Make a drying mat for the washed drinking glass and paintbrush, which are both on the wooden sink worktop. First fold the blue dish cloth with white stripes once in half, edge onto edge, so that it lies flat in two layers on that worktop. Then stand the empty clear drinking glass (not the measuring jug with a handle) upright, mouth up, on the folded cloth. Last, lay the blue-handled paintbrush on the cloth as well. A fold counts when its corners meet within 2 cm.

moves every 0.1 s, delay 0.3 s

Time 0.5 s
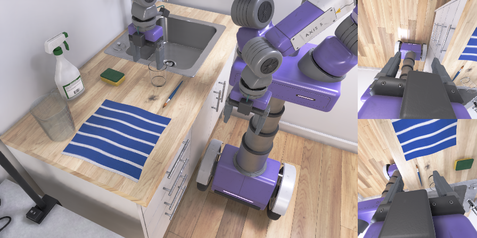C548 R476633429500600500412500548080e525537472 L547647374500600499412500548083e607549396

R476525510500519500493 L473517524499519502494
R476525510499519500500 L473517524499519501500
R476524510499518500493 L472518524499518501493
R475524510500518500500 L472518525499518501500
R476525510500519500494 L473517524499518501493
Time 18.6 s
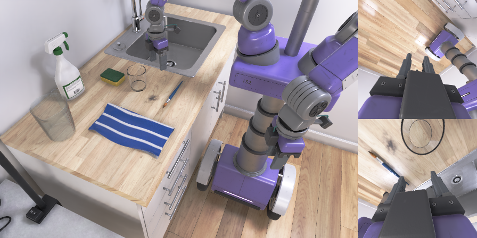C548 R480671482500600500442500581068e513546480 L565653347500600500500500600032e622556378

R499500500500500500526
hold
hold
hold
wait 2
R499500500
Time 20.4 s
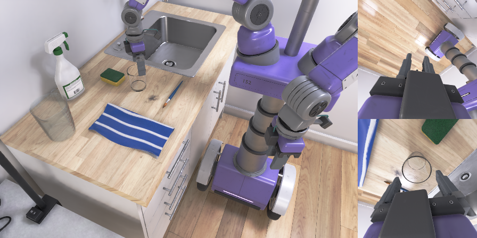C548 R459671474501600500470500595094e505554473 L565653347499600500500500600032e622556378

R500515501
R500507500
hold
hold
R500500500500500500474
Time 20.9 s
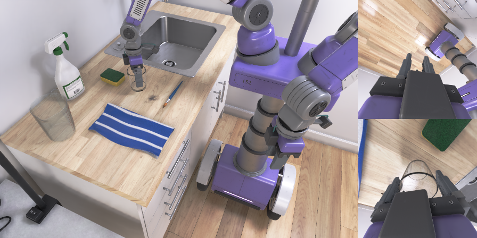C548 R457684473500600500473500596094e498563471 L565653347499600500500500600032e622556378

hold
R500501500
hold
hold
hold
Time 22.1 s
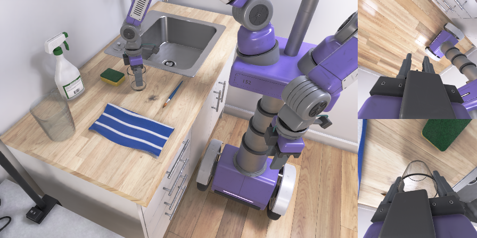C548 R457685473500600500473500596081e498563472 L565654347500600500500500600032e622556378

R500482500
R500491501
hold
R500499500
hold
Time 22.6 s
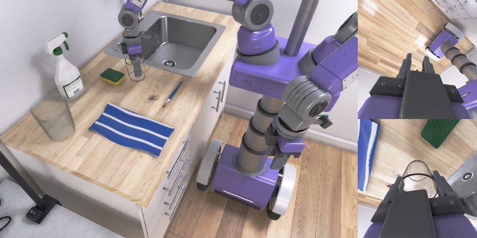C548 R457671473500600500473500596081e504555472 L565653347500600500500500600032e622556378

R499499498
R496500492500499500500
R493500483500498500500
R488501470500497500500
R483501459500496500500
R481502452500496500500
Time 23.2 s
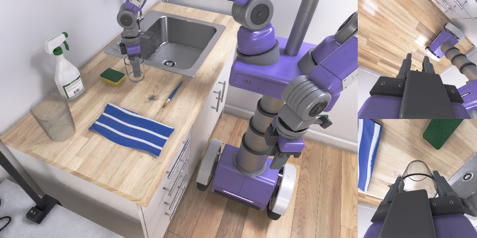C548 R456671471500600500472500596081e504555472 L565653347500600500500500600032e622556378

R480502450500496501500
R479502450500496501500
R479501450500495500500
R480503450500495500500
R481506452499496500500
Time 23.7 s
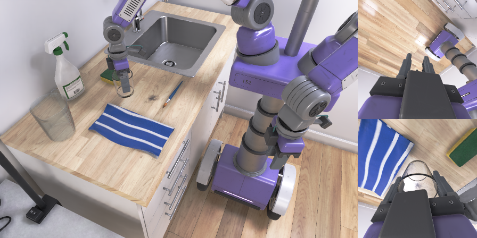C548 R446672447500600500465500594081e500561460 L565653347500600500500500600032e622556378

R485515462499496501500
R489524475500497501500
R494524488500498500500
R498518496500499500513
R500510500
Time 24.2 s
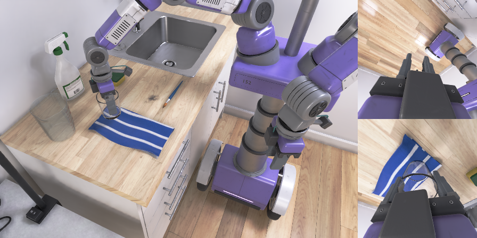C548 R437678422500600500458500591081e495576447 L565654347499600500500500600032e622556378

hold
R500500501
hold
hold
hold
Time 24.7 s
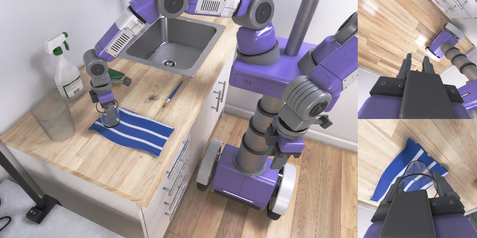C548 R436685420500600500457500590081e493584444 L565653347499600500500500600032e622556378

hold
hold
R500492500
R500482500
R500470500
R502462501500499500494
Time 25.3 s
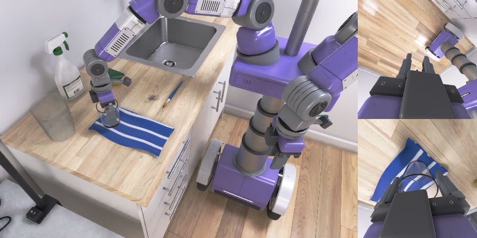C548 R436685420500600500457500590094e493584444 L565653347499600500500500600032e622556378

R511463507500497500500
R522470514500494500485
R533487521500490500500
R540503526500488499482
R542511527500487499500
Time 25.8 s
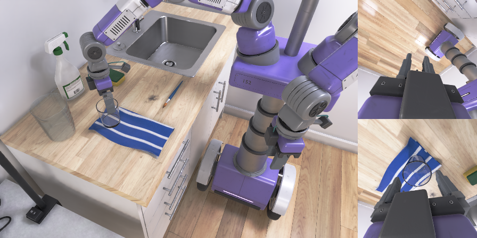C548 R438669422500600500455500589094e497572447 L565654347500600500500500600032e622556378

R542512527500487500490
R543512527500488500500
R544511528500488499490
R544511528501487499500
R543511527501487499490
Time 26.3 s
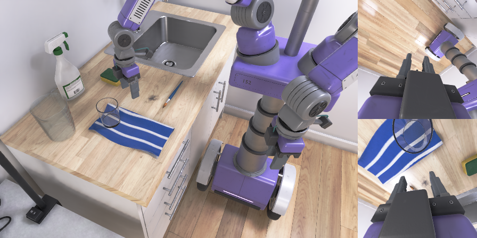C548 R458669435499600500436500577059e505555457 L565654347500600500500500600032e622556378

R543511527500487499500
R542512527500487500494
R536515523500488500500
R528518518500489499500
R517519511500492499500
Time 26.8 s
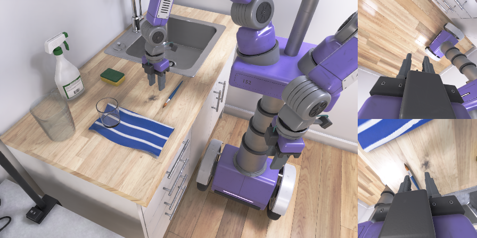C548 R480675449500600500421500561039e511548464 L565654347500600500500500600032e622556378

R506516504500495500500
R501509501
hold
hold
R500505499
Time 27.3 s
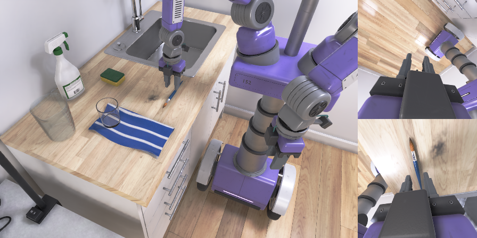C548 R495684459500600500410500544033e507552464 L565653347500600500500500600032e622556378

R500512498
R500518498500499500500
R500520498
R500517499
R500512500
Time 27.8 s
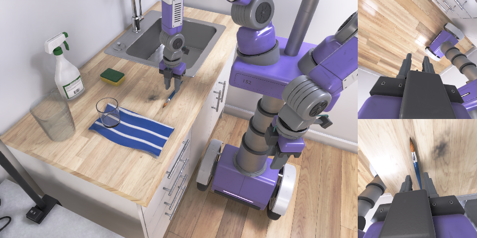C548 R495687458500600500410500544033e505555462 L565653347499600500500500600032e622556378

R500506500
hold
hold
R500500500500500500467
hold
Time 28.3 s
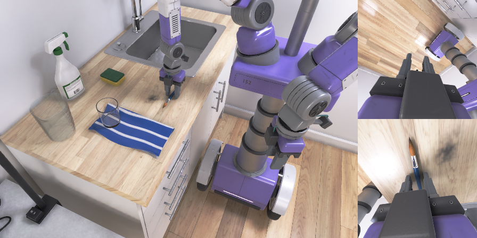C548 R495695458500600500410500543033e500562458 L565653347499600500500500600032e622556378

hold
hold
hold
hold
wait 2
R500494500
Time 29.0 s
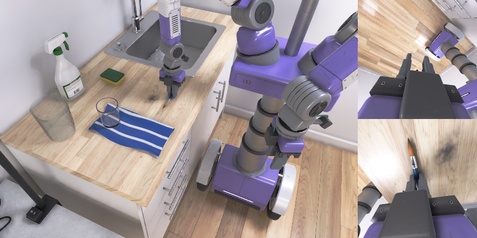C548 R495695458500600500410500543012e500562458 L565653347500600500500500600032e622556378

R500488500
R500481500
R500477500
R500481500
R500487500
R500494500
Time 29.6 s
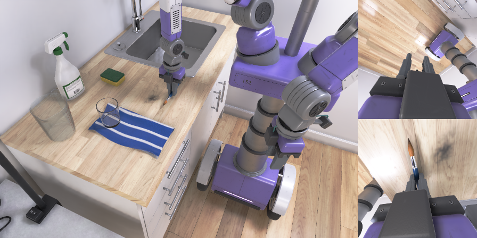C548 R495690458500600500410500543011e503557460 L565654347500600500500500600032e622556378

R500498500
hold
hold
R498500496500503500500
R495500490500507500500
R491500483500511500500
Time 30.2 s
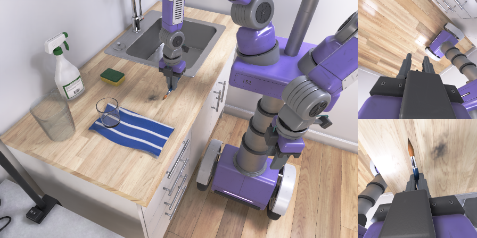C548 R495684458500600500410500543011e508552463 L565654347500600500500500600032e622556378

R488500478500515500500
R487501475500517500500
R486501474500518500500
R486500473500518500500
R486500473500519500500
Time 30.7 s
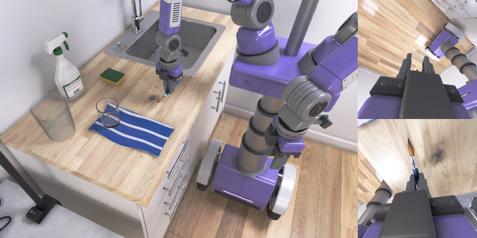C548 R491684451500600500418500557011e508552459 L565653347499600500500500600032e622556378

R486500473500519500500
R486500473500518500500
R486500473500518500500
R485500473500519501500
R485500473500519501500
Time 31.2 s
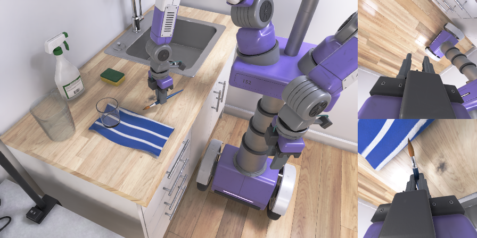C548 R485684438500600500440500580011e508556449 L565653347499600500500500600032e622556378

R486500473500519500500
R486500473499519500500
R486500474499518500500
R485503474500518500500
R483507474500518500500
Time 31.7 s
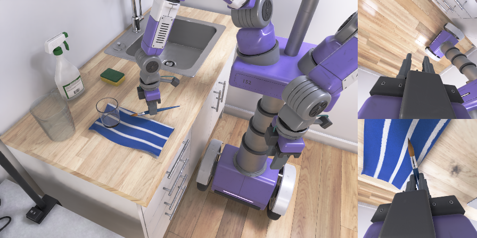C548 R476684421500600500476500597011e509560438 L565653347499600500500500600032e622556378

R481514478500516501500
R480521483500513501500
R484520490500509500500
R489515495500506500515
R495508497
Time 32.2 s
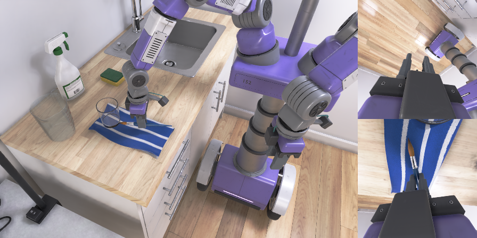C548 R468686408500600500507500600011e509570428 L565653347499600500500500600032e622556378

R499504500
hold
R500500500
hold
hold
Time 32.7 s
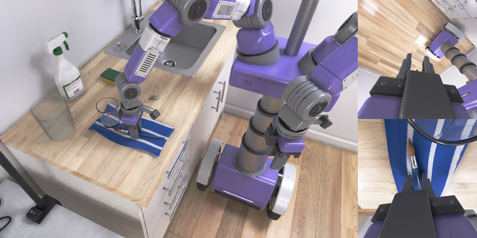C548 R462695404500600500520500598026e506579425 L565653347499600500500500600032e622556378

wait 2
R500493500
R500485500
R501475501
R503468503500500500509
R508461505
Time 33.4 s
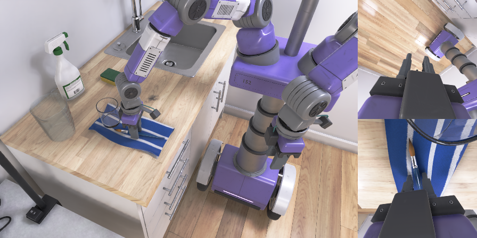C548 R462693404500600500520500598026e507578425 L565654347500600500500500600032e622556378

R514459509500500500521
R519460513
R522463514500500499525
R521468514
R518473512501500500503
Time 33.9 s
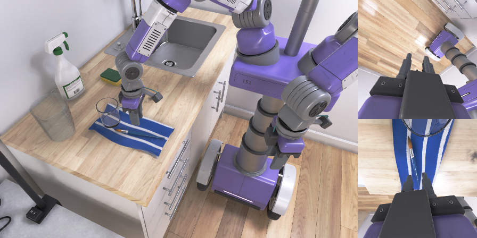C548 R465675406499600500520500598032e513563430 L565654347500600500500500600032e622556378

R513481508
R508488505
R503495503500500499500
R501499501
hold
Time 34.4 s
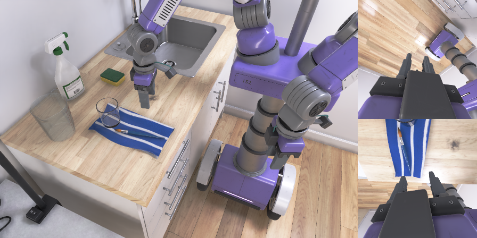C548 R475659413499600500520500598060e523547439 L565653347500600500500500600032e622556378

hold
hold
hold
hold
hold
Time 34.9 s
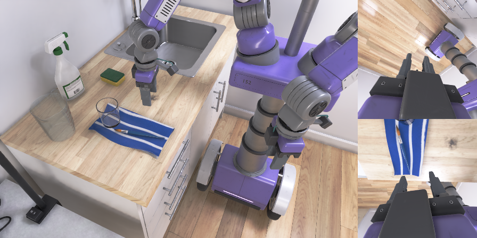C548 R477657414500600500520500598060e523546440 L565653347500600500500500600032e622556378

hold
hold
hold
hold
hold
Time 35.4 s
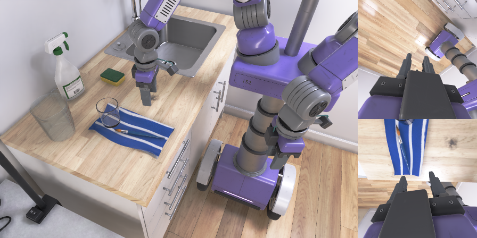C548 R477657414500600500520500598060e523546440 L565653347499600500500500600032e622556378

hold
hold
hold
hold
hold
